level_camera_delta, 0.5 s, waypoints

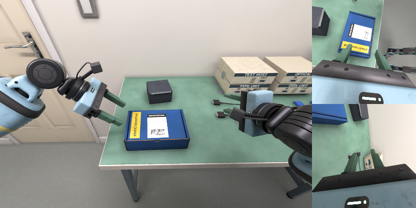R 235 296 330, -18 46 87, -10 -89 45, 41. L -117 319 311, 70 71 5, 4 3 -100, 70. Base. Head -1 42. Camera 488, 0 67 74, 100 0 0

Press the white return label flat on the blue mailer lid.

R500500500500500500500 L475488501
